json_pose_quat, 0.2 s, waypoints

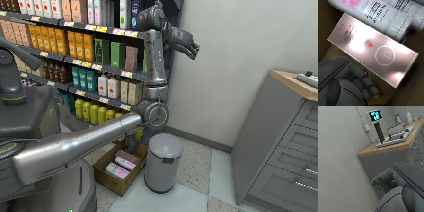R 712 9 992, 46 72 -52, 86 -50 8, 114, tips 18 -13 147, 25 124 148, 5 125 149, -15 125 145, -33 123 122. L 561 363 77, -20 63 -75, -26 70 66, 24, tips 18 -34 148, 28 -76 150, 7 -77 149, -12 -48 79, -26 -47 71. Camera 303 -643 1045, 42 80 -44, 91 -40 13
{"right": {"position": [0.712, 0.009, 0.992], "rotation": [0.215, -0.746, -0.452, -0.440], "gripper": 0.114, "thumb": [0.018, -0.013, 0.147], "index": [0.025, 0.124, 0.148], "middle": [0.005, 0.125, 0.149], "ring": [-0.015, 0.125, 0.145], "little": [-0.033, 0.123, 0.122]}, "left": {"position": [0.561, 0.363, 0.077], "rotation": [0.048, 0.161, -0.922, -0.349], "gripper": 0.024, "thumb": [0.018, -0.034, 0.148], "index": [0.028, -0.076, 0.150], "middle": [0.007, -0.077, 0.149], "ring": [-0.012, -0.048, 0.079], "little": [-0.026, -0.047, 0.071]}}

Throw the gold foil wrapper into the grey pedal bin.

{"right": {"position": [0.711, 0.010, 0.992], "rotation": [0.215, -0.746, -0.452, -0.441]}, "left": {"position": [0.560, 0.365, 0.065], "thumb": [0.018, -0.035, 0.148], "middle": [0.008, -0.076, 0.149]}}
